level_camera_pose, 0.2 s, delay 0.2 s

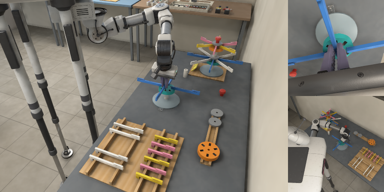R 100 609 880, 8 98 20, -92 0 39, 7. Base. Camera 1538, 0 61 79, 100 1 0
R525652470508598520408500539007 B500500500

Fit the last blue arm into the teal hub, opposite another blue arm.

R525653470508598520408500539000
